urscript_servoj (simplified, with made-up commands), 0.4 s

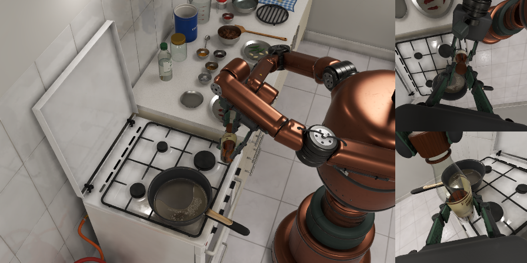R joints 5 64 1 136 -128 58 24, 509 -245 114, 77 32 -55, 38 -92 -1, 56. L joints 113 1 -65 39 -83 102 -97, 503 -248 261, 0 0 -100, -34 94 0, 31. Torso joints 419. Camera 1040 672 1529, -25 -58 -78, -92 40 0
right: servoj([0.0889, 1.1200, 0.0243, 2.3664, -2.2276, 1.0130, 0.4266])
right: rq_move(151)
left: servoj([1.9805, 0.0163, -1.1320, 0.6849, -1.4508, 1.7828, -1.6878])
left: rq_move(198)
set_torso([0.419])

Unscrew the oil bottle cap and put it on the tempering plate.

right: servoj([0.0904, 1.1217, 0.0244, 2.3685, -2.2285, 1.0163, 0.4278])
right: rq_move(161)
left: servoj([1.9892, 0.0225, -1.1562, 0.6889, -1.4243, 1.7701, -0.6703])
left: rq_move(215)
